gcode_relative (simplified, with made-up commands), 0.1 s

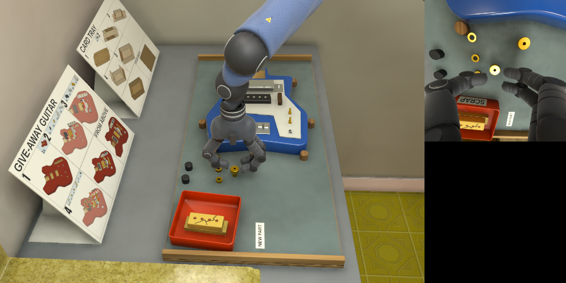R 770 -40 54, -1 0 -100, -96 -29 1, 27, tips 0 -25 158, 15 24 160, -15 24 160. Base. Camera 490 762 911, 29 -68 -67, -93 -35 -5

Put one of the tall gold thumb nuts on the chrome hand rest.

G91 G1 X0.0 Y-0.3 Z-1.9 A0.0 B0.0 C0.0 S26.2
